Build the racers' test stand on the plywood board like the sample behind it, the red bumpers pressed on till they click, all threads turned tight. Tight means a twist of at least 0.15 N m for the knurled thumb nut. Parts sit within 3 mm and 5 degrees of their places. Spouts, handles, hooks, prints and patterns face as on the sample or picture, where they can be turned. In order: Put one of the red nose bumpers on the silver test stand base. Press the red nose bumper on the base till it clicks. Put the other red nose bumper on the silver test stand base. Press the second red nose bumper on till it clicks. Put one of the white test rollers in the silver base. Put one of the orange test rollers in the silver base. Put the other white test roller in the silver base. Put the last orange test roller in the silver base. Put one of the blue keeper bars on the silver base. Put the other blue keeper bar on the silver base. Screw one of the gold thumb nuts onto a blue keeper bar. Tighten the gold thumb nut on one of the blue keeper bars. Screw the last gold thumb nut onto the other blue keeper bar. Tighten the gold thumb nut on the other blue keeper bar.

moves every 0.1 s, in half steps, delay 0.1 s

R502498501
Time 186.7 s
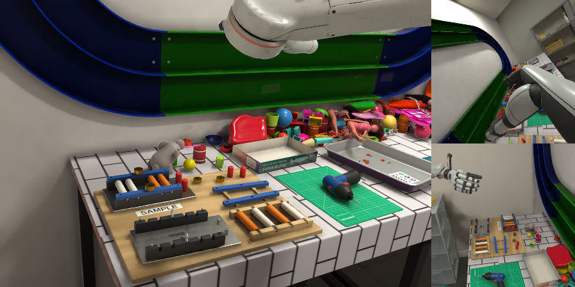C522 R524514458469525592592482536136t521485675i530648677m506649678r482650673l460647646e616498370

hold
Ri501500500m501500500r500485502l500497502
Ri503500500m502500500r501441491l502469509
Rm503500500r502416458l509424494
Ri503501500r503428424l511413455
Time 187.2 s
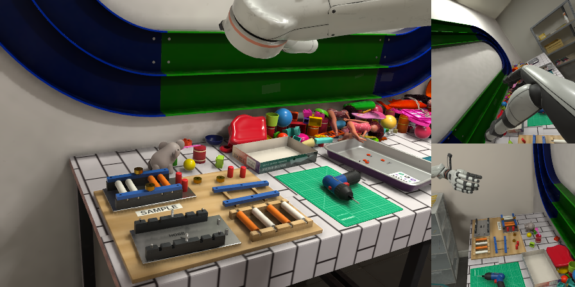C522 R524514458469525592592482536136t521485675i532648677m508649678r483590662l464611655e616498370

Rr501466433l506444432
Rr501493464l502483451
Rr501500491l501501480
Ri500499500r501501497l501501493
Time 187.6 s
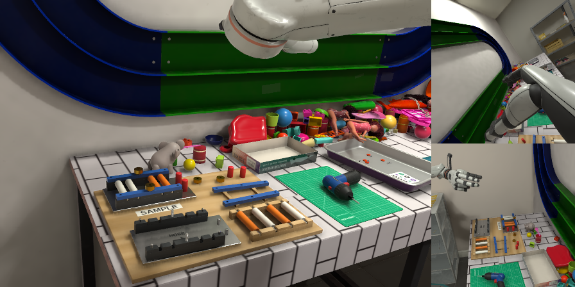C522 R524514458469525592592482536136t521484675i534648677m509649678r485556596l469554590e616498370

R505502509497496497500t500506502i500494501m500494500l501501495
R507506523493492490500t500511502i500489501m500488500l500501496
R508506539489486484500t500511501i500492499m500488500
R509510550485482479500t500511500i500496498m500488500
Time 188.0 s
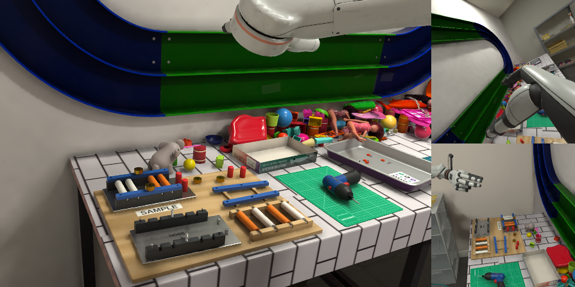C522 R524515463466531589588478542121t522494677i534635679m509639678r486557594l470555585e619498370

R510512555482480476500t500509499i500495498m500488500
R510512555482478474500t500511500i500490500m500488500
R510510555482478474500t500512500i500488500m500488500
R511510557482480476500t500512500i500487500m500488500
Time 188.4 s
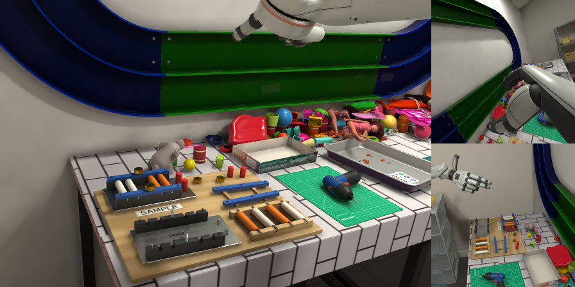C522 R526519475461549578575469558096t522507677i533625678m509624678r486557594l470555585e625497368

R508510556482480476500t500511500i500488500m500488500
R508512556482478476500t500510500i500488500m500488500
R509512558482478476500t500510500i500488500m500488500
R507512558484478475500t500510500i500488500m500488500
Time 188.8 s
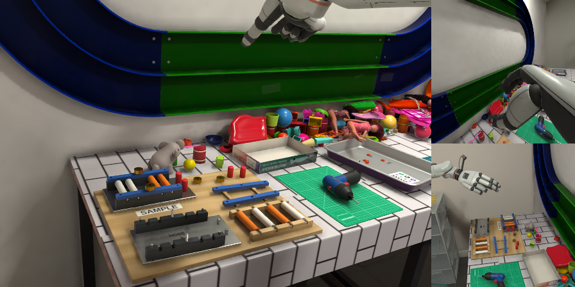C522 R527523486460566563559466573068t522520677i533610678m509609678r486557594l470555585e626497368

R506514557484480475500t500509500i500488500m500488500
R506516557484480475500t500509500i500488500m500488500
R506518557484480475500t500510500i500488500m500488500
R505520557484480475500t500510500i500493500m500495500
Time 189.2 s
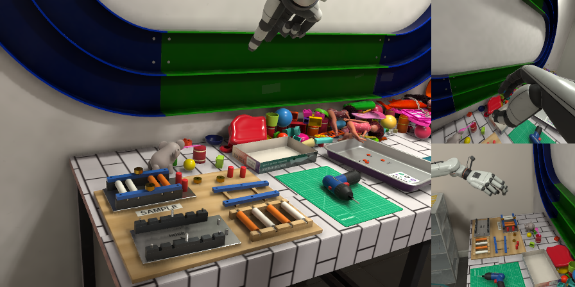C522 R528528497465580548540466585041t522532677i533595678m509593678r486557594l470555585e621498371

R505520557484478475500t500511500i500495500m500495500
R506522555484478475500t500500499i500499500m500498500
R505526553484480475500t501510497i499492498m500492497r500500498l501501498
R503532551484480475500t500502500i500498500m500499500r500500501l501500500
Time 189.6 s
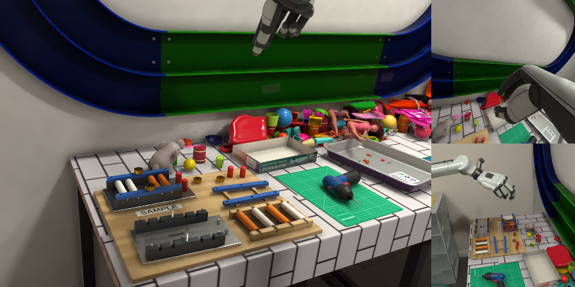C522 R529534509475591532520473594028t522539676i533589678m509588678r486557593l470555584e613499381

R501536546485480477500r500500501
R503538539485480477500t499500502r500500501
R501544531484478475500t500504499i500498499m500498499
R498550521484480475500t501517496i499492498m500492497r500500496l500501497
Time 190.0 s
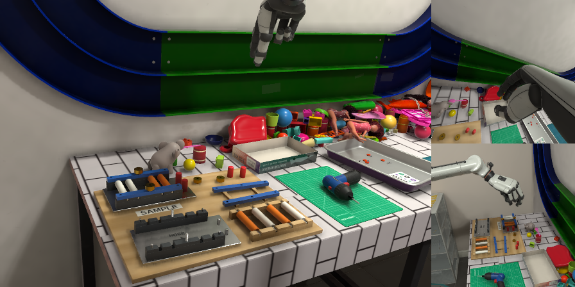C522 R529543516489598517500483599023t522544677i533588678m509588678r486557594l470555585e605503393

R499550511488484481500t500501500i500501500m500501500r500499500l500501500
R499546504492488486500r500500501l500500501
R502530499496492493500
hold
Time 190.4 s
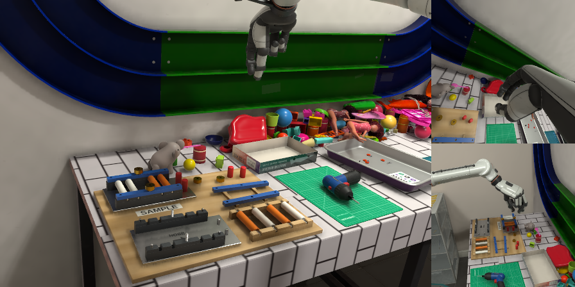C522 R529553518499600509489491599021t522546676i533588678m509588678r486557594l470556585e601505398

R504498499500500500500
hold
hold
R499500498
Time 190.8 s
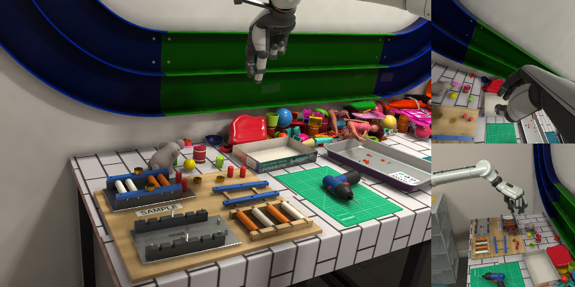C522 R529553518499600508489492599022t521545677i533589678m509589678r486557594l470556585e601505398

R501508498e500510500
R501520498e500522500
R502530499e500534500
R502536499e500540500
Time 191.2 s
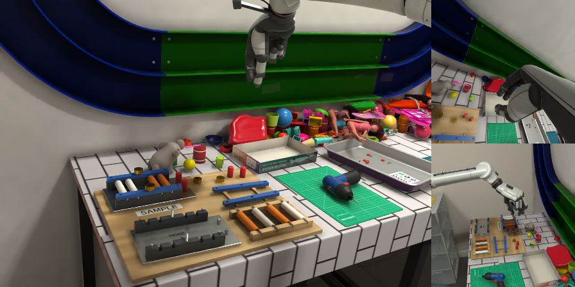C522 R529558518499600509489491599022t521545677i533589678m509589678r486557594l470556585e601509398

R502546499e500542500
R502550499e502542499
R501546498e502540499
R501536498e500540500
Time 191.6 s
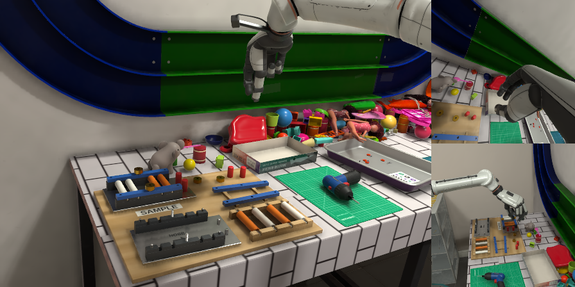C522 R529568518499600508489492599022t521545677i533589678m509589678r486557594l470556585e601518398

R502534499e500540500
R502540499e500542500
R502540499e500542500
R502538499e500540500
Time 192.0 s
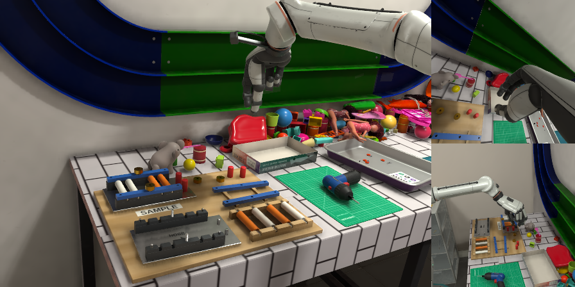C522 R529577518499600508489491599022t521545677i533589678m509589678r486557594l470556585e601527398

R502536499e500540500
R502536499e500540500
R501538498e500540500
R501536498e500540500
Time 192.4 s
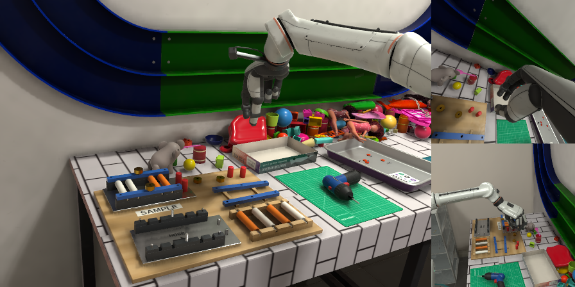C522 R529586518499600509489491599022t521545677i533589678m509589678r486557594l470556585e601536398

R502538499e500540500
R502538499e500540500
R502540499e500540500
R501536498e500540500
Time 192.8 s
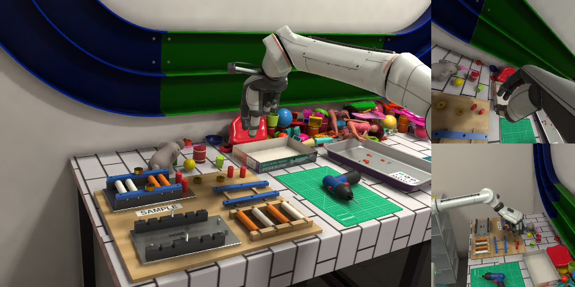C522 R529594518499600509489491599022t521545677i533589678m509589678r486557594l470556585e601544398

R501536498e500540500
R502536499e500540500
R502538499e500542500
R502538499e500542500
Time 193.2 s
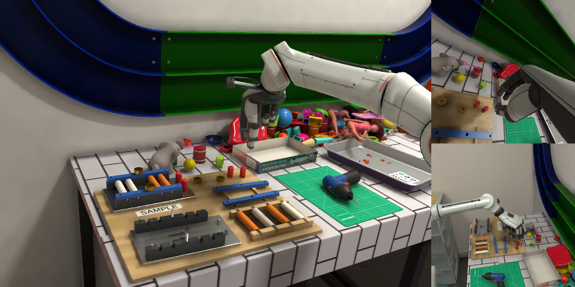C522 R529603518499600509489491599022t521545677i533589678m509589678r486557594l470556585e601553398

R502530499e498542501
R502522499e499538502
R502512499e498522501
hold
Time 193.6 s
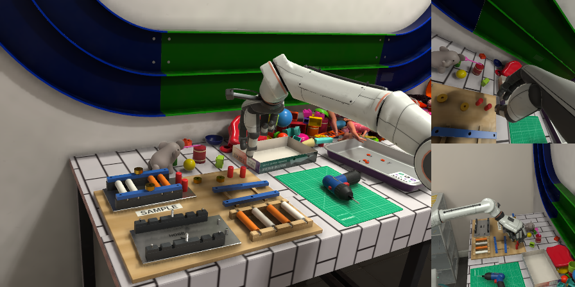C522 R529608518499600509489491599022t521545677i533589678m509589678r486557594l470556585e601561398

hold
R493516496
R486532496
R489542497499498498500
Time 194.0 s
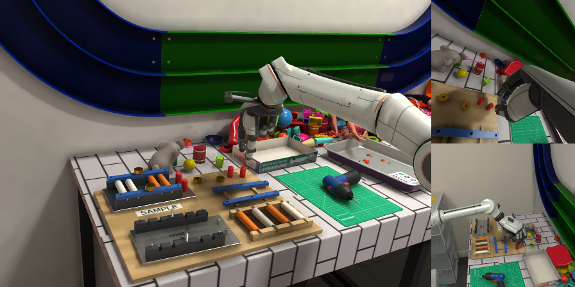C522 R528612517499600508489492599022t521545677i533589678m509589678r486557594l470556585e601561399

R497538497
R501524498
hold
R502498499
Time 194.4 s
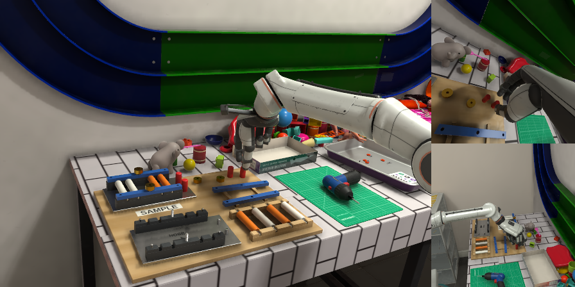C522 R527617517500600508488492599022t521545677i533589678m509589678r486557594l470556585e601561398

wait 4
R504498499
hold
hold
hold
R499514498
